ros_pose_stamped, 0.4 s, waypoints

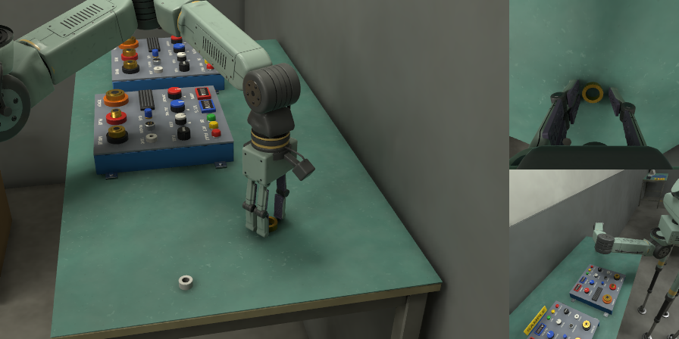R 621 -236 21, 0 0 -100, 95 31 0, 48. Base. Camera 148 -992 664, 43 74 -52, 87 -50 1
pose: {position: {x: 0.6206, y: -0.2357, z: 0.0215}, orientation: {x: 0.586, y: 0.810, z: 0.000, w: 0.002}}
gripper: {position: 0.0480}
base: {forward: 0.0000, left: 0.0000, turn_left: 0.000}

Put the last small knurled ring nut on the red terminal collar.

pose: {position: {x: 0.6209, y: -0.2355, z: 0.0203}, orientation: {x: 0.586, y: 0.810, z: 0.001, w: 0.002}}
gripper: {position: 0.0080}
base: {forward: -0.0002, left: -0.0001, turn_left: 0.000}
